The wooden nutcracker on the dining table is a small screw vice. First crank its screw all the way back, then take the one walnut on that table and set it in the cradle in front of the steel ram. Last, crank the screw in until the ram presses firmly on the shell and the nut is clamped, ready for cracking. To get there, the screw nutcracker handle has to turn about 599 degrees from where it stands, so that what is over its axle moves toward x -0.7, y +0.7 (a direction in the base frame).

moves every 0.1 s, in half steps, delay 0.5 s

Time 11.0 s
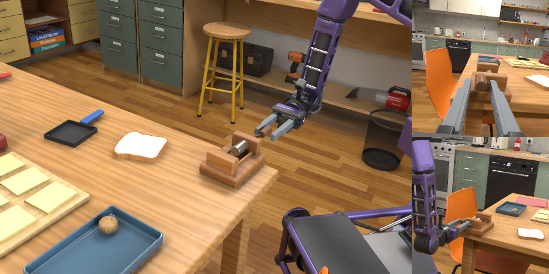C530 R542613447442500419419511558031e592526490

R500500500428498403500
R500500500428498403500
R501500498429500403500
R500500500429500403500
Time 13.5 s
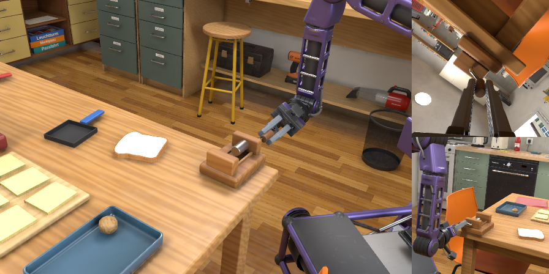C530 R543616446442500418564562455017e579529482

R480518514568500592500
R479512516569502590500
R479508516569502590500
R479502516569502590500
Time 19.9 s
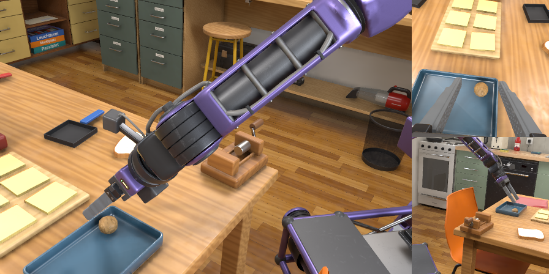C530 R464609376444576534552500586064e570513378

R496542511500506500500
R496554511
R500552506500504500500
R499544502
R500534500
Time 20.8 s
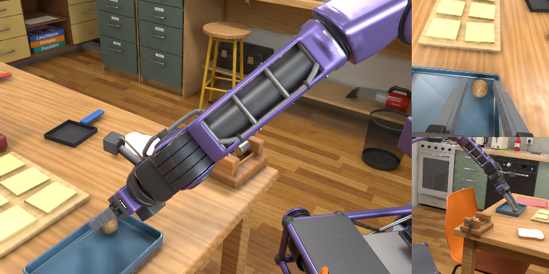C530 R463620378445576536555500584044e567520376

R500500500500500500483
hold
hold
hold
R500496500
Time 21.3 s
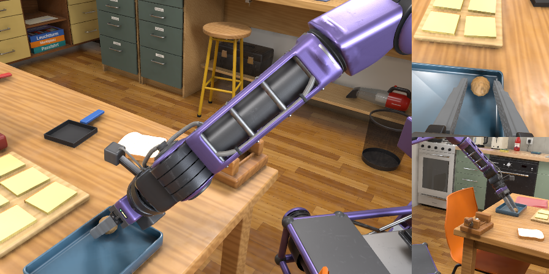C530 R463623378445576536555500584044e566523375

R503480503500500500493
R506460507500498500504
R511438511500494500500
R516422514498486499500
R530420528498464499500
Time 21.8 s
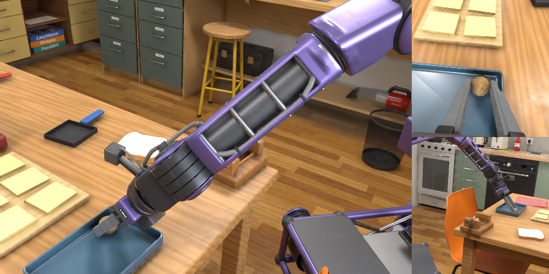C530 R463623378445576536555500584032e566523375

R544434542497444497500
R556460549495432496500
R562482551497428497500
R571496556498424499500e527444589
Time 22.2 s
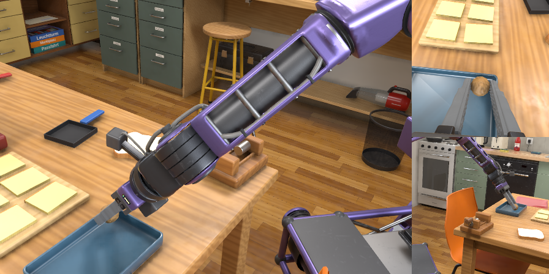C530 R464615379444575535553500585031e568516377

R579500564498420499500e517456603
R589502571500418500500
R598504575501418498500
R603508583503424499500
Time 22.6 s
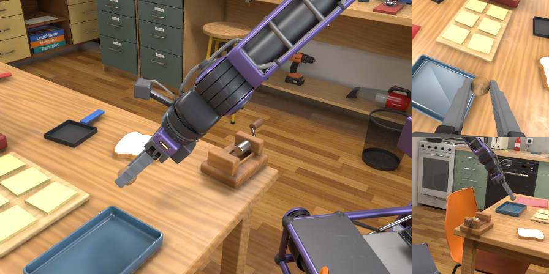C530 R473601387437577511519502598031e578494390

R604512588505432498500
R593516582505450498500
R577518574505468498500
R556518557503482499500
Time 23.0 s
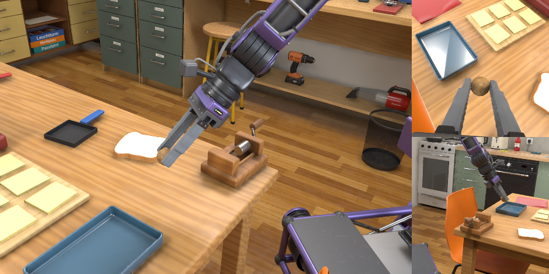C530 R489600400441577475462502593031e583484408

R537512539
R518508520
hold
hold
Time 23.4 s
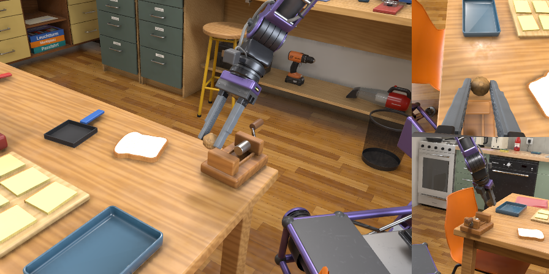C530 R511602418459578452424500565031e584483422

hold
R506514502500502500500
R509528503500504500500
R509540503500506500500
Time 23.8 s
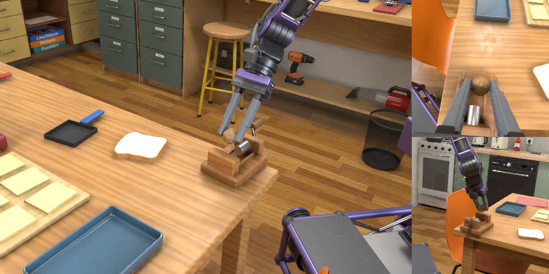C530 R520604427464578450419500558031e584483427

R506544502
R504540501
R499528502
R500520500
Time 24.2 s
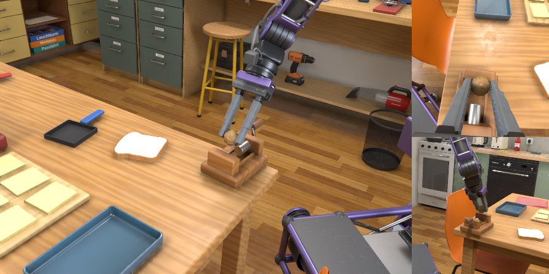C530 R520607427463579450419500559031e583484428

R500518500
hold
R499506502
hold
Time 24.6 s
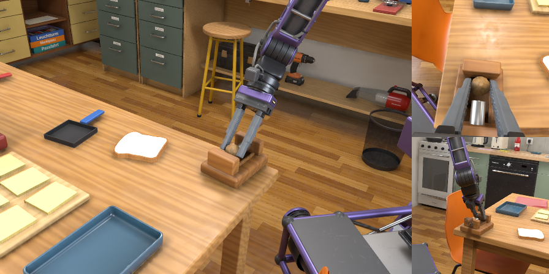C530 R521615427462579451421500561031e578488430

hold
R500500500500500500500
hold
hold
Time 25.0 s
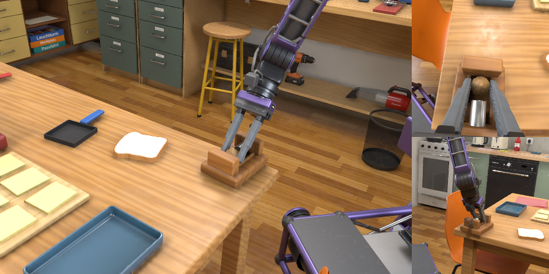C530 R521617427462578450421500561031e576490431

hold
R500500500500500500512
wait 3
R501494503
R504480506503500499500
R511460515498502499520
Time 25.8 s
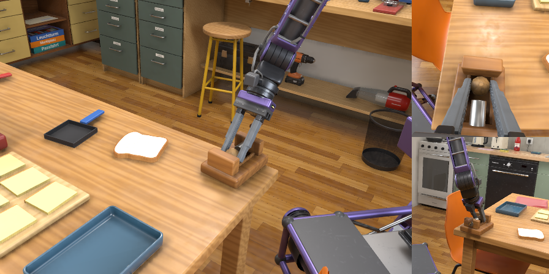C530 R521617427462578450421500561038e576490431

R525442531485508501500
R541436551468514501500
R555446565449522500500
R562464574436526500500
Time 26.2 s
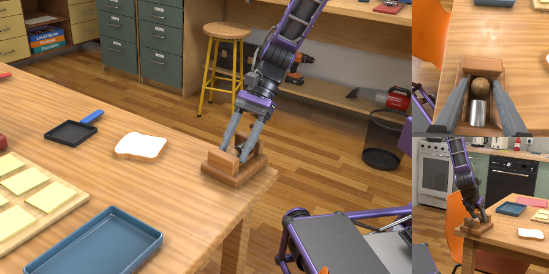C530 R521617427462578450421500561043e577490431

R568480587434526499500
R569496590442524500500
R562518581458520499500
R551532564474512501500
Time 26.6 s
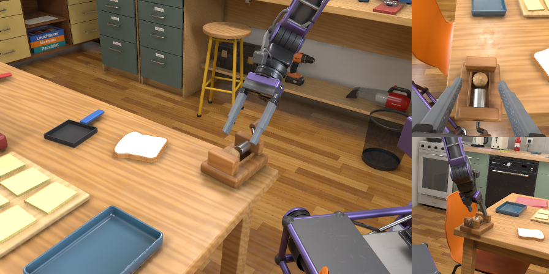C530 R527606434459572444424507565063e583485435

R534532545487506500500
R522524527496502500500
hold
R501504503
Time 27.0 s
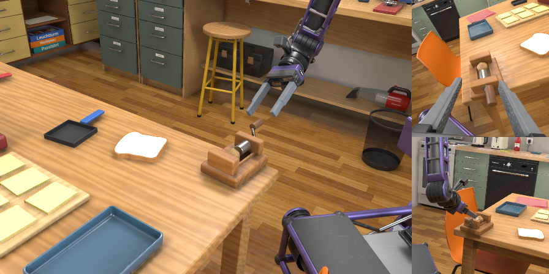C530 R540600452447544427438538568063e584495458

hold
hold
R488506493489502507472
R476512485475502514500
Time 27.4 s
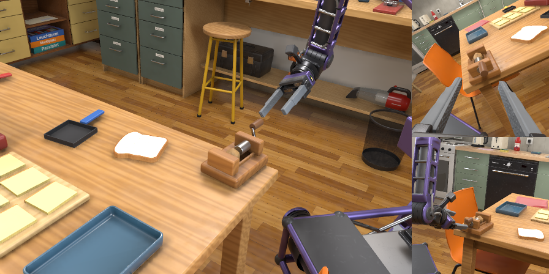C530 R548606462443534426442547566063e584505471

R468514477462502522500
R466508470456502526500e501590556
R467504468468502516500e509560540
R471500468486502503500e502520511
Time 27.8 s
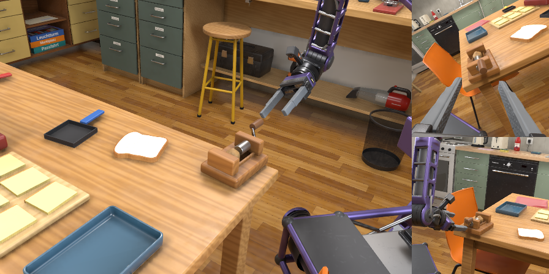C530 R549607463443534426442547566063e584506472

R475498469494502498500
R478500473498500499464
R487500482500500500500
hold
